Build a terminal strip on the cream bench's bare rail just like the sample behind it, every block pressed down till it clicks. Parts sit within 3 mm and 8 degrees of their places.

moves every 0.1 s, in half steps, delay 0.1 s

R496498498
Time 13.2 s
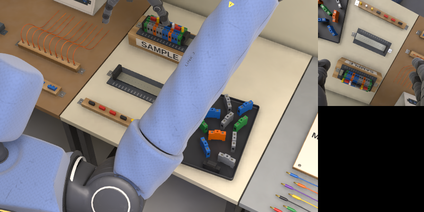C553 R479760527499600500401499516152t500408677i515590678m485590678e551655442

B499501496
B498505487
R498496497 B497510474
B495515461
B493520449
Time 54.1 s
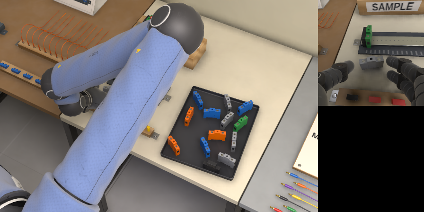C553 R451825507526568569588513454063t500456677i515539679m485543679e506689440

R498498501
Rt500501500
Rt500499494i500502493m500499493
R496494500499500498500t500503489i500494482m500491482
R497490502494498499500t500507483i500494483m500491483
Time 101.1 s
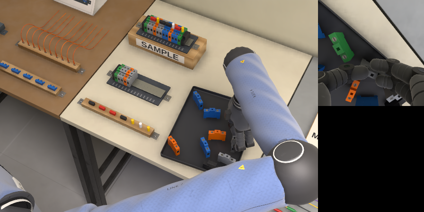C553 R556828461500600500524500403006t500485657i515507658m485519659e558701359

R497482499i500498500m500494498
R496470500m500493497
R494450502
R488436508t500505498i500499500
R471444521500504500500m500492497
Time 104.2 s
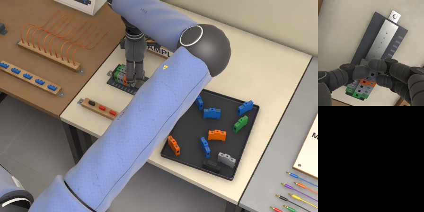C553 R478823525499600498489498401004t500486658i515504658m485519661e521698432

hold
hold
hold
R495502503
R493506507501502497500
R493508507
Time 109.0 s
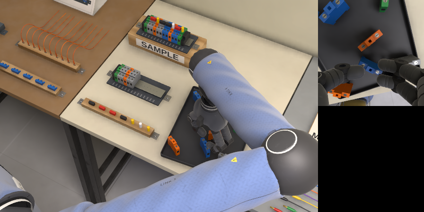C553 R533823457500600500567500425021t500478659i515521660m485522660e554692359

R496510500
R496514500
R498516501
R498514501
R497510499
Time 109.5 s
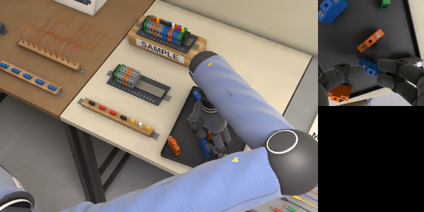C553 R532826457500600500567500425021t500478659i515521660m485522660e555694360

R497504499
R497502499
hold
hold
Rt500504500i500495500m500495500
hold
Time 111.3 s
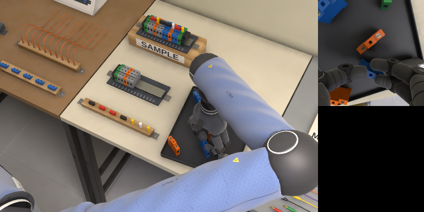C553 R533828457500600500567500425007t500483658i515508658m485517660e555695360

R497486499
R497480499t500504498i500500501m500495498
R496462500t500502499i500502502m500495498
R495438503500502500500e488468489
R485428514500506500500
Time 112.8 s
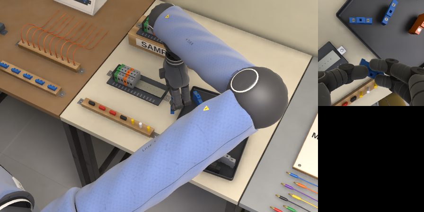C553 R507811490499600498530499405005t500484659i515506658m485518661e541687394

R430498588500530500500i500499500
R429504586500530500500
R431518585500532500500e452530592
R438534578502528499500t500506497i500499500m500491496
R447550565502524499500
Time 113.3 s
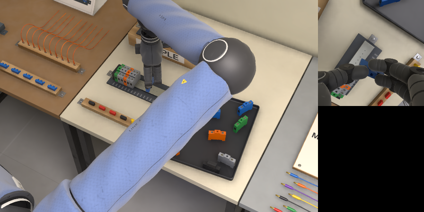C553 R489813513499600498502498400004t500484659i515504658m485518661e530692418

R462550544502516499500
R479534523502508499500
R491514508
R496504500t500505497i500501500m500492496
Rt500503498i500502501m500493497
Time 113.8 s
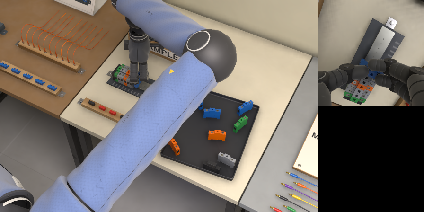C553 R481823523499600498489498401004t500485659i515504658m485518661e524701430

hold
R498498501
R497500502
R495502503499500498500
R493506504
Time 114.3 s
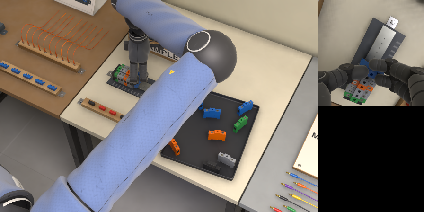C553 R480823524499600498490498401005t500484659i515505659m485517661e524701430

R493506504497500499500
R495508503
R497510502
R497512499
R497514499
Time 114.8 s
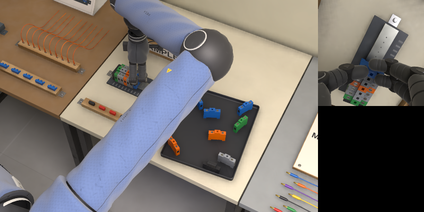C553 R480826524500600497490497401005t500484659i515505659m485517661e522703433

R497516499
R497518499t500505499
R498518501t500505499i500499500m500492498
Rt500506498i500499499
R499514498i500498499
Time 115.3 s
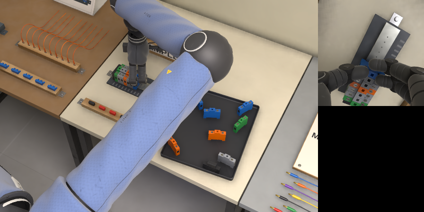C553 R479827525499600497490497401005t500485658i515505659m485519660e523704433

R499506498t500506498m500490498
R499498498
R499492498
R499492498t500506497
R499492498
hold
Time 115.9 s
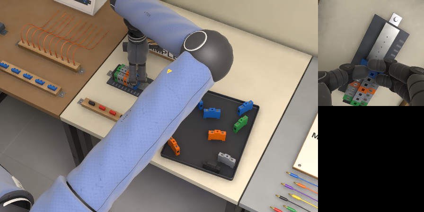C553 R479826525499600497490497401003t500485659i515503658m485518662e523703433

hold
R499482498t500505497m500493497
R503472498502498499500t500502499m500498499
R515472493502492499500t500499500i500501500m500501500
R527480487500484500500t500493501i500510501m500506500
R548492479499474503500t500491500i500516501m500509499e519486471
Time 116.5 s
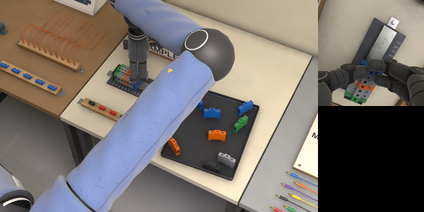C553 R481822524500600498492498400001t500486659i515503658m485516661e523700431

R564496473501466502500i500515502m500504499
R572498468501462502500m500500499
R574498467500460500500
R572498468500460500500
R574496467503460501500
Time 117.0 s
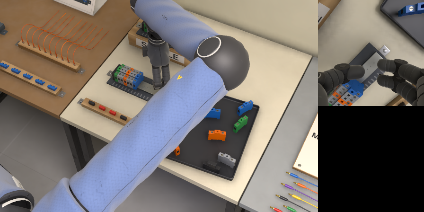C553 R497822517500600498521498402021t500477659i515520660m485522660e530696421

R574496467503460501500
R575498466502460499500e519484459
R572498468500460500500
R569496470500462500500
R562496474502466499500
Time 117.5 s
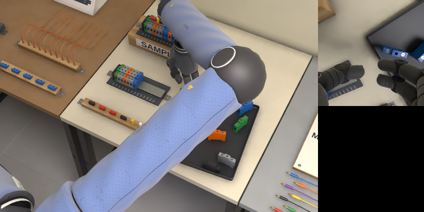C553 R517822508500600499555500417021t500477659i515521660m485521660e536691409

R550500477502474499500
R531502485500484500500
R513506494500492500500
R500504500
hold
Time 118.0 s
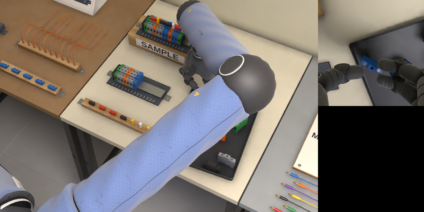C553 R529823504499600500571501430021t500477659i515521660m485521660e539690403

hold
hold
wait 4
R497504499
R497510499
R497516499
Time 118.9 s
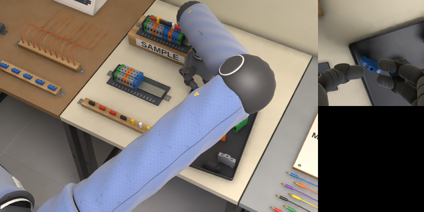C553 R529823504500600500571500430021t500477659i515521660m485521660e539691403

R498518501
R497516499
R497510499
R497504499
R497502499
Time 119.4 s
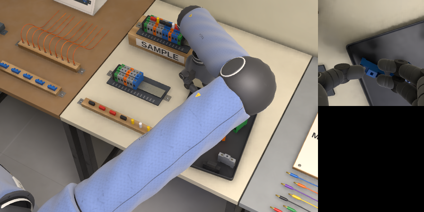C553 R529828504500600500571500430021t500477659i515521660m485521660e540693404

hold
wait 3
Rt500504500i500497500m500497500
Rt500505500i500495500m500495500
hold
Rt500503500i500495500m500496500
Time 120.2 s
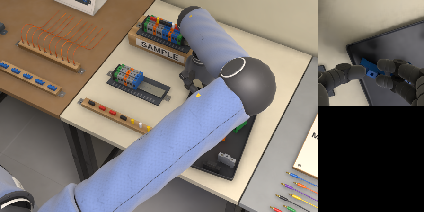C553 R529828504500600500571501430016t500480658i515518660m485519660e540694404

Rt500503501i500495501m500501501
Ri500495500
Rt500498500i500495500
Rt500497500i500495500
Rt500501500i500500499m500499500
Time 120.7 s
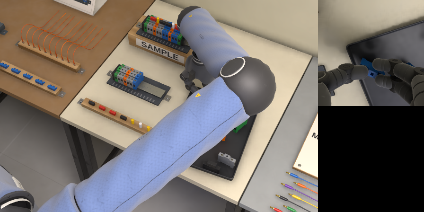C553 R529828504500600500571500430008t500484658i515511660m485518660e540694404

Rt500504499i500499498m500498499
Rt500506498i500498498m500496499
Rm500495498
Rt500505498i500498499
R499496498t500506497i500498499m500494498
R499492498
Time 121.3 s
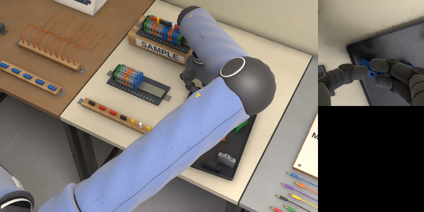C553 R529828504500600500571500430006t500484658i515507658m485518660e540694404

R497484499
R496472500
R496452500499502498500i500499500m500492497e489474498
R492438503499504498500e485466495
R479442509500510500500e486474500
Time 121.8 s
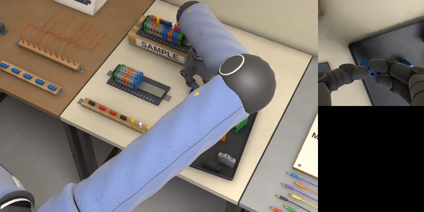C553 R529823503500600500571500429005t500485658i515506658m485519660e539690403

R464462514500518500500
R448482522500528500500
R436492527497534499500
R430498528498538501500
R427498528498540501500
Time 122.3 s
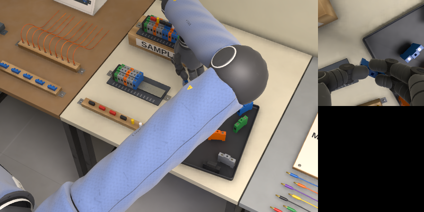C553 R517814508500600499554500416005t500485658i515505658m485518661e535687406

R429498527500540500500
R427496528499538498500
R427498528499538498500
R427498528500538500500
R430502528500538500500e478518543
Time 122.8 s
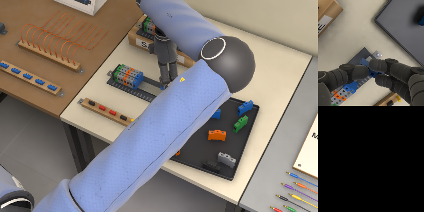C553 R499814516500600499521499402005t500485658i515505658m485518661e531691416

R430508528498538501500
R437524524498532501500
R450540518500526500500
R469538511500516500500
R483526506500508500500
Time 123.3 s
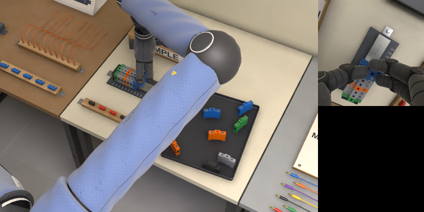C553 R484821522499600498491498400005t500485658i515505658m485518661e526697426

R494510502
hold
hold
hold
R493502504499500498500
R488506508496500498500
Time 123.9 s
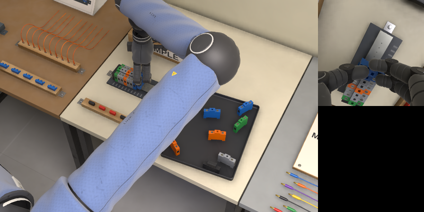C553 R483823522499600498490498401005t500485658i515505658m485518661e525700428

R488508508496500498500
R493508504
R496510500
R497512499t500506498m500491496
R496512500
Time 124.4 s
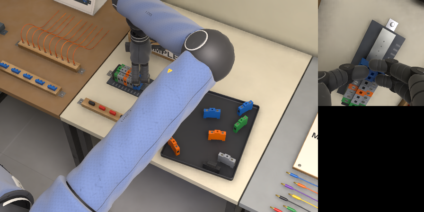C553 R482826523500600496490496401005t500485658i515505658m485518661e523702432

R496512500
R497516499
R497520499
Rt500506497m500492497
hold
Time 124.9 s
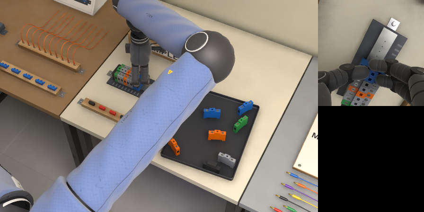C553 R482827523500600497489497401004t500485658i515505658m485519660e523703432

R496510498
R496500498
R496494498
R496490498
hold
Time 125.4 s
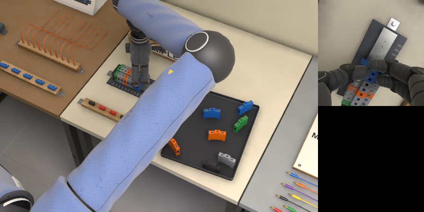C553 R482827523500600496489496401004t500486658i515505658m485519661e523703432

hold
hold
R498482497t500503498m500496498
R500474493500496500500t500500499m500501500
R505472475500488500500t500499499i500502500m500502500
R514480455500480500500t500493500i500512501m500508500e519476464
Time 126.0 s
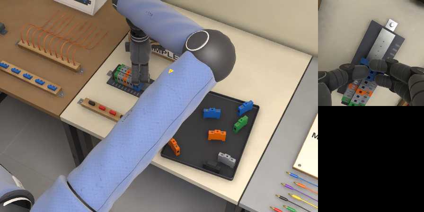C553 R482824523500600496490496401003t500486658i515505658m485517660e523701431

R525490436500472500500t500492501i500514502m500506500
R529496424501466502500i500512502m500501500
R531498416499462503500
R531498416499462503500
R532498417501462502500e537482428
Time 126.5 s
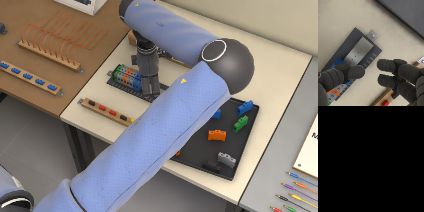C553 R488822506500600498516498401021t500478659i515520660m485523661e532695416

R530498417501462502500
R531498416500460500500
R531498418500462500500
R531498418498462501500
R530498417498462501500e530490421
